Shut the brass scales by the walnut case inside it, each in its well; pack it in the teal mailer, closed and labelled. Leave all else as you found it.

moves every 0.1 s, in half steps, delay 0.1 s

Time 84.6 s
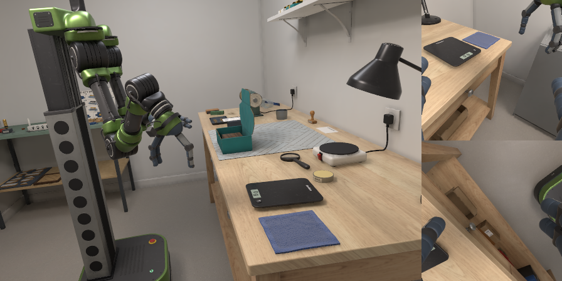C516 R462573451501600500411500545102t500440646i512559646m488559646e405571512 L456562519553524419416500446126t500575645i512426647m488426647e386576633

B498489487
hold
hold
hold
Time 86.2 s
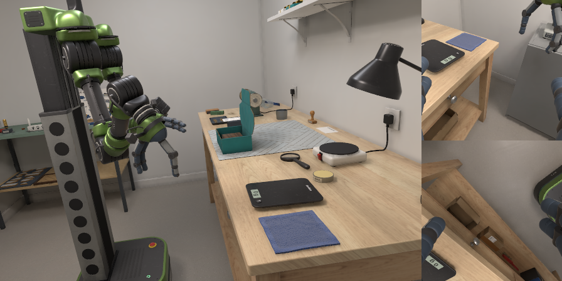C516 R457572444501600500411501546102t500440646i512559646m488559646e402571508 L453562512551525418415500447126t500573646i512429647m488429647e387576629

R519436603499432475500 L537498579513464509500t500496500i500499500m500499500
R540436624497432476500 L545500589510466507500t500492501i500506501m500506501
R551442631496438478500 L548500592507468504500t500498500i500503500m500503500
R557448633496446480500 L548502592507472502500t500497499
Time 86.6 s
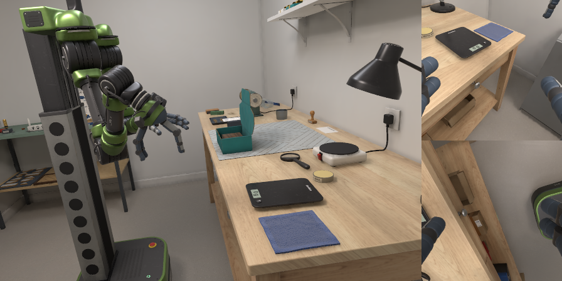C516 R460562459514599502401514510102t500440646i512559646m488559646e401572509 L460562524565534432427500431108t500562646i512437647m488437647e384578634

R560452635494452481500 L548502592504474501500t500500499i500499500m500499500
R562454634494456481500 L548502592504474501500t500488501i500508501m500508501
R564456634495458483500 L547502590504476499500t500499500i500502499m500502499
R566458633493460483500 L545502591503476497500t500494500i500504500m500504500
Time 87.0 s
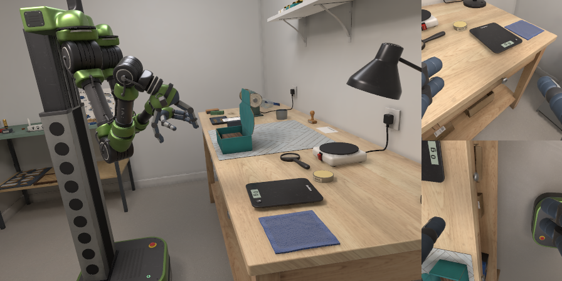C516 R471554482525597503405525479102t500440646i512559646m488559646e405573515 L469562541574537444439502420098t500557646i512441648m488441648e381579639

R566460633493460483500 L548502592501478498500t500506499i500497499m500497499
R568462632491462484500 L548502592501478498500
R568464632491464484500 L548502592501478498500
R568464632491464484500 L548502592501478496500t500502500
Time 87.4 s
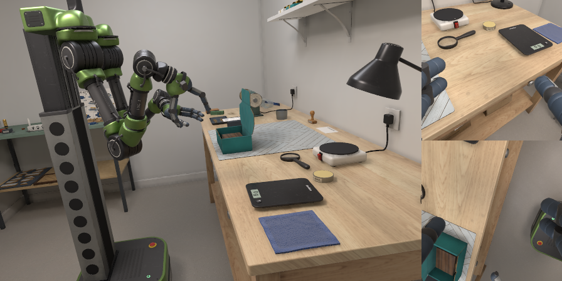C516 R483547505533594506416532456102t500440646i512559646m488559646e412572521 L478563557582537455451503413097t500557646i512443647m488443647e379580644

R570466632491464484500 L548502592500478494500
R569466630489464484500 L548502592500480494500
R571468629487466483500 L548502592500480494500
R571470629487466483500 L546502593500480494500
